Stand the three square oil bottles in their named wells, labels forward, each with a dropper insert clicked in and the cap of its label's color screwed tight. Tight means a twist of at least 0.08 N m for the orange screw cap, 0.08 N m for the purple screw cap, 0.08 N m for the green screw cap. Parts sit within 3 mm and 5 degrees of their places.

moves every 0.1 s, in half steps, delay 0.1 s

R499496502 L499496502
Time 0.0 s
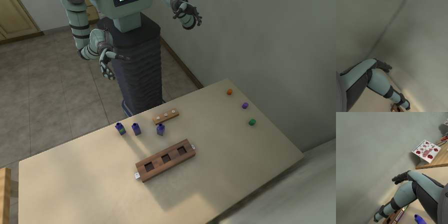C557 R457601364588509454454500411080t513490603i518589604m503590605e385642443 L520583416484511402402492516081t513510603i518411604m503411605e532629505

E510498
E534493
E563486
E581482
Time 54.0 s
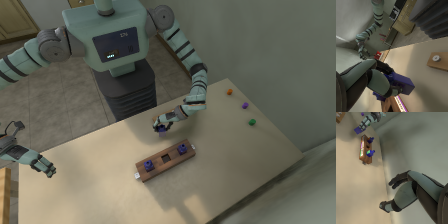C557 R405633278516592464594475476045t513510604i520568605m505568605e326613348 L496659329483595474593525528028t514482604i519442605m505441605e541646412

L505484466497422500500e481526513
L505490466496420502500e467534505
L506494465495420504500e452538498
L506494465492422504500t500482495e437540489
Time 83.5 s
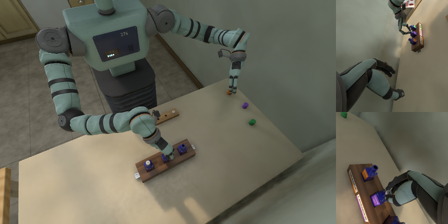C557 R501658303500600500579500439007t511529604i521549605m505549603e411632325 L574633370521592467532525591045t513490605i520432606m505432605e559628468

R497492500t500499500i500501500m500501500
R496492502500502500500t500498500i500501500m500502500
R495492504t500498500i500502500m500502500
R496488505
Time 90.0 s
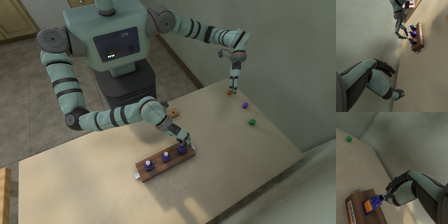C557 R518652312523596487582474450008t513528604i520548605m505549605e416633327 L575633370521592467532525591045t513490605i520432606m505432605e559628469

hold
R496500502
R496504502
R496506502499500502500
R497508500
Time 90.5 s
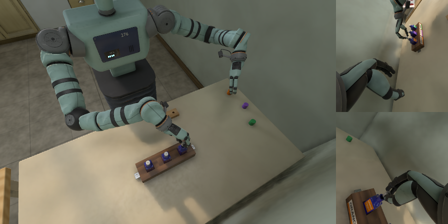C557 R518653313523596487583474450008t513528604i520548605m505549605e416633327 L575633370521592467532525591045t513490605i520432606m505432605e559628469

R496506502
R492502504
R494502501505500506500
R501500498512500518500t499512496
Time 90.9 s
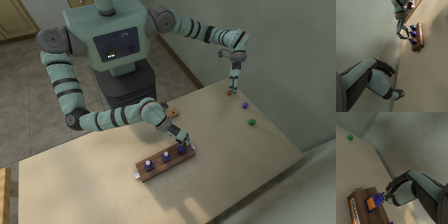C557 R517655313521597487583475450008t513528604i520548605m505549605e416633327 L575633370521592467532525591045t513490605i520432606m505432605e559628469

R507498497514500525500
R509500494516500526500
R505502496515500521500
R501502498509500511500
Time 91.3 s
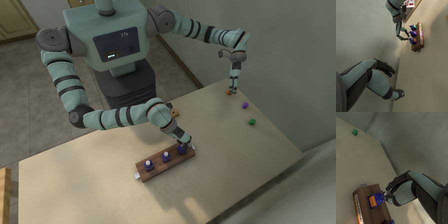C557 R518656312504600498586496448007t512528604i520548605m505549605e424626328 L575633370521592467532525591045t513490605i520432606m505432605e559628469

R497502500502500504500
hold
hold
hold
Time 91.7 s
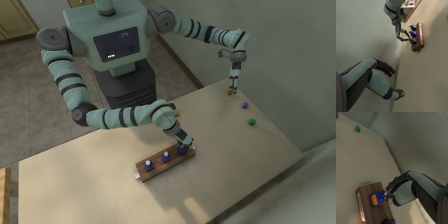C557 R518656312500600500586500448007t512528604i520548605m505549605e425626328 L575633370521592467532525591045t513490605i520432606m505432605e559628469

hold
R497504500t502517494i498492497m500491496
R497514500t502518493i498491496
R497520500
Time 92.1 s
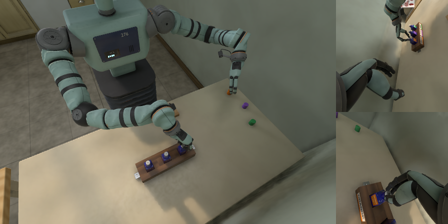C557 R519657312500600500586499448007t512528604i520547605m505549605e425626328 L575633370521592467532525591045t513490605i520432606m505432605e558628469

R497524500m500491496
R496524499
hold
hold
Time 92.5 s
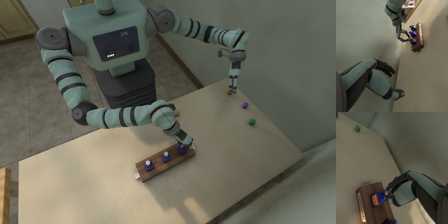C557 R519658312501600499586499448007t512528604i520546604m505548603e425627328 L574633370521592467532525591045t513490605i520432606m505432605e559628468

R496520499
R496518499t502515495i499495498m500494499 L499498502500498500500t500497500i500503500m500503500
R496506499502498501500t501505499i500498500m500498500 L507506515502492501500t500495500i500502500m500502500
R496496499502496501500t500499500i500501500m500501500 L516514529504484501500t500498500m500502500
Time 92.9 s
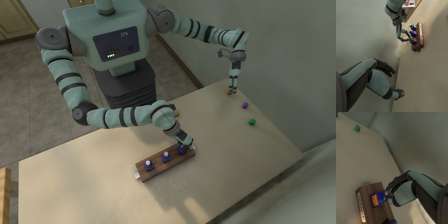C557 R519658312500600499586499449007t512527604i520547604m505548603e425626328 L575634372522592468529525592041t513488605i520434606m505434605e558628470

R496494499502500501500i500501500m500501500 L527528549506476502500t500495499i500503499m500503499
R494492501500504500500t499498500i500502500m500502500 L534538569507468507500t500500499i500501500m500501500
R495492504t500498500i500502500m500502500 L540548578511464513500t500501500e470510552
R495488504 L542556579514462518500e472510542
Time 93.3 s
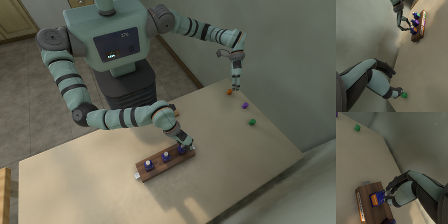C557 R518657312500600500586500448012t512524604i520549605m505550603e425626328 L583643385522595478507520598038t513486604i520435605m505435605e552630481

R494476501t500493500i500509500m500509501e500484493 L543564578518462523500e478504534
R485466497498500499500t500488500i500515501m500515502 L542568572520464527500
R452464488492496494500t500488500i500516501m500516502 L536566560520468527500
R415466478485494489500i500511500 L527560549515474523500
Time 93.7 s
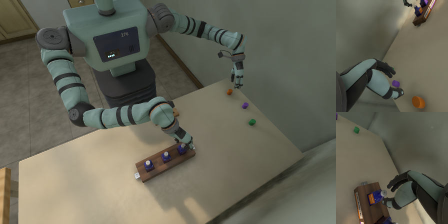C557 R514651311502600497586497449035t512515605i520562605m505563605e420625325 L592658401506600496478506597039t513487604i520435606m505435605e549630487

R392468472482494487500 L513546529511486513500
R384470473481494486500 L502534511505494504500
R384472473482492487500 L498516503
R385474472484492491500t501499500
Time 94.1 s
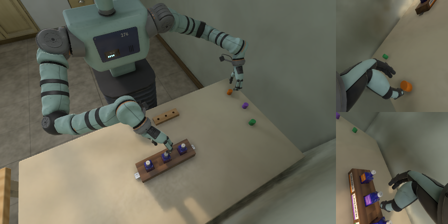C557 R491645304513598483587480455044t512511604i521567605m505568605e394629319 L594666405500600500471500596039t513487604i520435606m505435605e547632487

R386474470485494494500
R385476469486494495500
R383478470488494496500
R383480470488494499500
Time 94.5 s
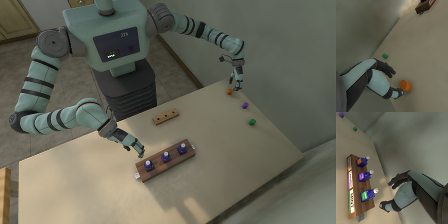C557 R466640297519594473588472462044t513510605i521567605m505568605e366626322 L594667405500600500471500596039t513487604i520435606m505435605e547632487

R383480470490492500500
R385480469490492500500
R385480469492494501500e398446552
R385482469492496504500e410438556
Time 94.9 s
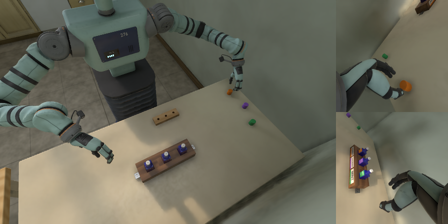C557 R441636290521592467590469469044t513510605i521567605m505568605e342616331 L594667405500600500471500596039t513487604i520435606m505435605e547632487

R385484469495494506500e422428557
R386486467497494508500
R390488468497496508500
R401488473499496509500e463452545
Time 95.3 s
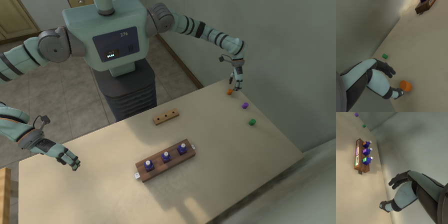C557 R414633282517592465593473474044t513510605i521567605m505568605e327600344 L594666405500600500471500596039t513487604i520435606m505435605e547632487

R424490480499498509500
R449492485498498506500
R471492492
hold
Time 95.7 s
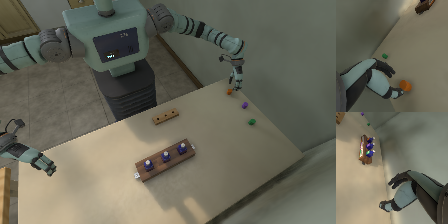C557 R405632279515592465594476476044t513510605i521567605m505568605e324598348 L594666405500600500471500596039t513487604i520435606m505435605e548632487

hold
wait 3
R499498502
R500498503 L500496503
hold
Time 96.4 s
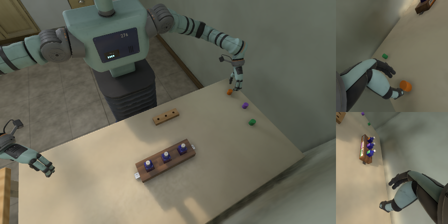C557 R405632279514592465594476476044t513510605i521567605m505568605e324598348 L594666405500600500471500596039t513487604i520435606m505435605e548632487

hold
hold
L499524502
L499548502t500497500i500503500m500503500
L500550503t500495500i500505500m500505500e481534489
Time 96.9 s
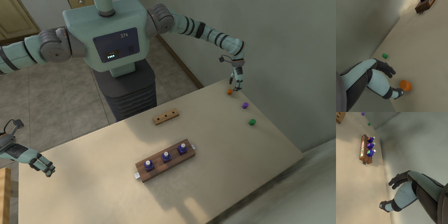C557 R405632279514592465594476476044t513510605i521567605m505568605e324598348 L594671405500600500471500596039t513487604i520435606m505435605e546635486

L499540502500502500500t500495500i500505500m500505500
L498522503t500495500i500505500m500505500
L498506503500500500500t500496500i500506500m500505500
L499498502t500496500i500506500m500505500
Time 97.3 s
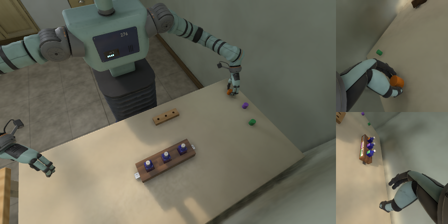C557 R405632279514592465594476476044t513510605i521567605m505568605e324597348 L594678405500600500472500596027t513481604i520442606m505442605e544639485

Lt500496500i500506500m500505500
Lt500496500i500506500m500505500
Lt500501500i500501500m500505500
Lt500495499i500503499m500502499
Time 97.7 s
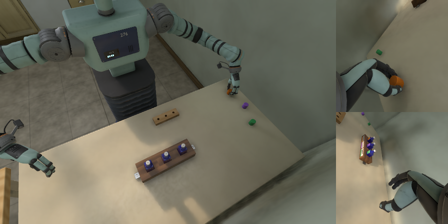C557 R405632279514592465594476476044t513510605i521567605m505568605e324597348 L594678405500600500472500596021t513480605i520446606m505446606e544639485

Lt501487497i499506498m500504498
Lt502480495i499508497m500506497
Lt502485496i499507498m500505498
L497494500t502485496i499508497m500507497
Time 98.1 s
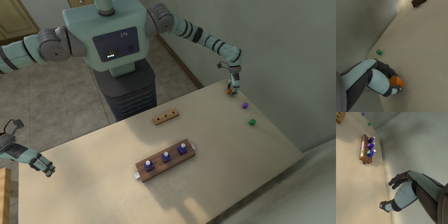C557 R405632279514592465594476476044t513510605i521567605m505568605e324597348 L594678405500600500472500596019t512478605i520447606m505446605e544639485

L492482494498496499500t502485496i499509498
L481468482494492498500
L460462456491484496500t502484495i498509497
L440462432486474495500t502483495i498510497m499508497e493524483
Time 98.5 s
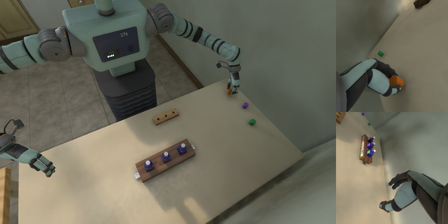C557 R405632279514592465594476476044t513510605i521567605m505568605e324597348 L591674402501600498467503594019t513478605i521447606m506447605e544638485

L430462420485468494500t502481494i498510496m499509496e490540466
L426460415485468494500t503480494i498511496e493546448
L424460414485468497500e494550429
L424462414486468499500e491552410
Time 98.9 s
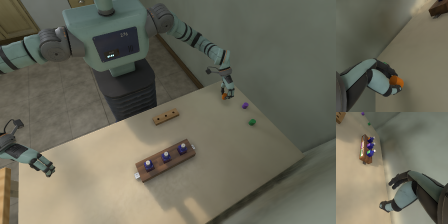C557 R405632279514592465594476476044t513510605i521567605m505568605e324597348 L576666383508599488446514583018t513478604i521447605m505447605e543648474

L424464414486466502500
L424466414488466503500
L425468412489468505500
L425468412489468505500
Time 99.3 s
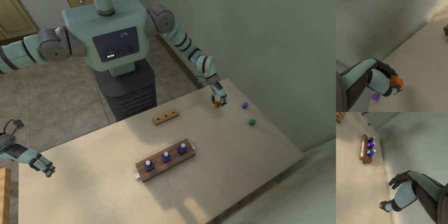C557 R405632279514592465594476476044t513510605i521567605m505568605e324597348 L560659363510598481427520565018t513478605i521447605m505447605e538659448

L423470412490468507500
L424470414491468509500
L425472412494468508500
L425474412496466509500
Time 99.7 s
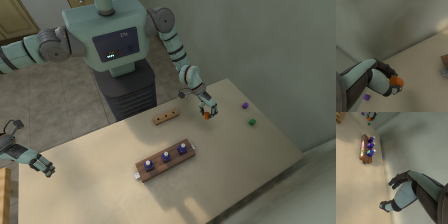C557 R405632279514592465594476476044t513510605i521567605m505568605e324597349 L543653343510597477412519543018t513478605i521447605m505447605e520662417

L425476412499466512500e412464385
L425478412499468514500e434448396
L432482417499470514500e454440413
L441488428499474512500e468438428
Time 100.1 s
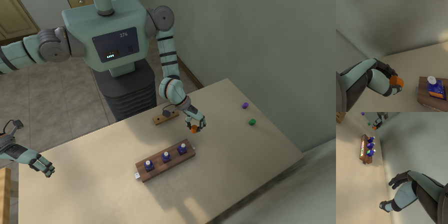C557 R404632279514592465594476476044t513510605i521567605m505568605e324597349 L526648322507597479403511520018t513478605i521447605m505447605e504652393

L459504454499482509500e489458457
L482518480498492506500e508484486
L498514496e511496498
L503504502499500502500e506498499
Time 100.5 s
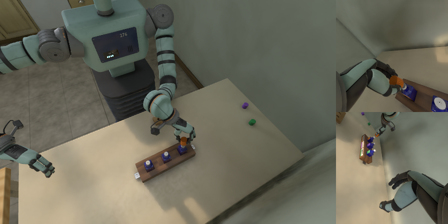C557 R405632279514592465594476476044t513510605i521567605m505568605e324597349 L519649313504598479401506508018t513478605i521447605m505447605e503646388

Le504498498
hold
hold
hold
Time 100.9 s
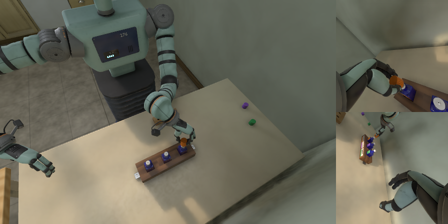C557 R405632279514592465594476476044t513510605i521567605m505568605e324597349 L519650313504598479400506508018t513478605i521447605m505447605e504646388

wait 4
L502498504
hold
hold
hold
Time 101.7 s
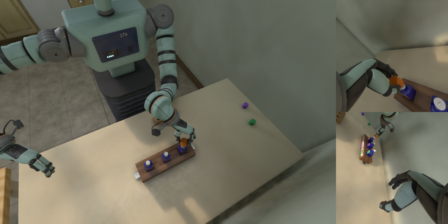C557 R405632279514592465594476476044t513510605i521567605m505568605e324597349 L519650313504598479400506508018t513478605i521447605m505447605e504646388

L500502503m500508497
L499506504500500497500
L499508504e512500504
L500508503e514498501
L500508503e512500501
